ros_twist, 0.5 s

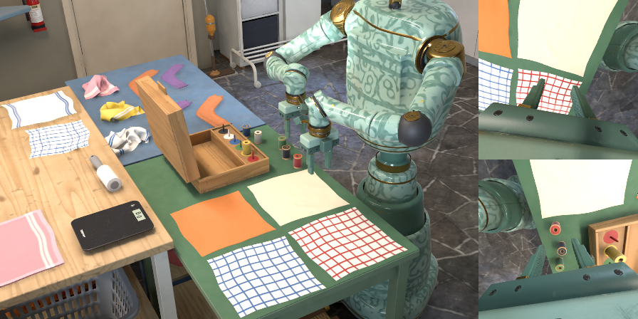R 339 -127 940, 2 0 -100, 100 0 2, 51. L 418 142 968, -1 0 -100, -100 -1 1, 51. Base. Camera 1296 1447 1966, -36 -77 -52, -89 45 -5

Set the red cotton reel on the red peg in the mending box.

right_twist: {linear: {x: -0.008, y: 0.005, z: -0.165}, angular: {x: 0.00, y: 0.00, z: 0.00}}
right_gripper: {position: 0.051}
left_twist: {linear: {x: 0.000, y: 0.000, z: 0.000}, angular: {x: 0.00, y: 0.00, z: 0.00}}
left_gripper: {position: 0.051}
cmd_vel: {linear: {x: 0.000, y: 0.000}, angular: {z: 0.000}}
